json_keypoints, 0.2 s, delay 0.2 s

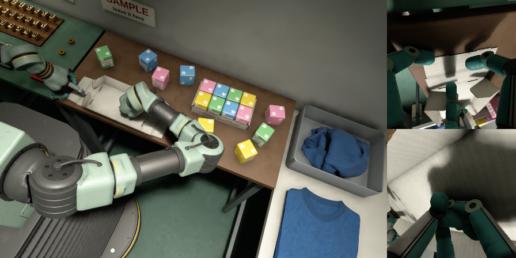R 426 -107 -7, 16 43 -89, -83 -43 -36, 39, tips 0 33 96, -18 -10 120, 16 -23 102. L 408 103 14, 24 -26 -94, 88 47 10, 49, tips 0 30 133, 35 -14 134, -26 -15 132. Base. Camera 5 -469 907, 44 8 -90, 36 -93 9
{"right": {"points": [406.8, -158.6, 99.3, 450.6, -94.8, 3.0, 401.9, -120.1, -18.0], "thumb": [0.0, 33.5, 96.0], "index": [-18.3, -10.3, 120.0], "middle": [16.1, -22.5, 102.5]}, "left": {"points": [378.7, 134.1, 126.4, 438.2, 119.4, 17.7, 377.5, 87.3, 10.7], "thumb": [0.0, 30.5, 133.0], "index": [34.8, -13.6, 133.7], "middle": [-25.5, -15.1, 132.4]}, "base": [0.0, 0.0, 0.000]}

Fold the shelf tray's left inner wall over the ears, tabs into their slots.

{"right": {"points": [404.1, -159.5, 78.8, 439.7, -98.9, -21.0, 402.8, -117.7, -35.8], "thumb": [0.0, 7.6, 131.1], "index": [-0.2, -0.4, 30.1], "middle": [-5.9, -1.5, 23.5]}, "left": {"points": [411.1, 125.5, 125.8, 439.0, 108.4, 7.0, 399.5, 70.2, 16.3], "thumb": [0.0, 29.9, 132.8], "index": [19.1, -15.0, 130.4], "middle": [-25.1, -14.6, 132.4]}, "base": [0.1, 0.0, 0.000]}
